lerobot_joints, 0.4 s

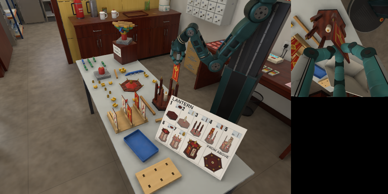R joints 51 17 129 -18 -109 -167, 282 -307 341, -4 1 -100, -24 97 2, 0, tips 0 -7 150, 10 6 152, -5 3 151. Torso joints 842. Base. Camera 1173 331 896, -54 -57 -62, -74 68 2
{"j1.pos": 51.2, "j2.pos": 16.6, "j3.pos": 128.5, "j4.pos": -17.5, "j5.pos": -108.6, "j6.pos": -167.2, "grip.pos": 0, "thumb_x.pos": 0.0, "thumb_y.pos": -6.8, "thumb_z.pos": 150.2, "index_x.pos": 10.0, "index_y.pos": 5.8, "index_z.pos": 152.1, "middle_x.pos": -5.3, "middle_y.pos": 3.0, "middle_z.pos": 151.1, "t1.pos": 841.6, "forward.pos": 0.0, "left.pos": 0.0, "turn_left.pos": 0.0}

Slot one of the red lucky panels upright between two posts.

{"j1.pos": 51.1, "j2.pos": 15.4, "j3.pos": 127.5, "j4.pos": -17.7, "j5.pos": -106.6, "j6.pos": -166.2, "grip.pos": 10, "thumb_x.pos": 0.0, "thumb_y.pos": 9.4, "thumb_z.pos": 140.1, "index_x.pos": -16.3, "index_y.pos": -8.8, "index_z.pos": 132.7, "middle_x.pos": 18.0, "middle_y.pos": -10.5, "middle_z.pos": 132.0, "t1.pos": 841.7, "forward.pos": 0.1, "left.pos": 0.0, "turn_left.pos": 0.0}
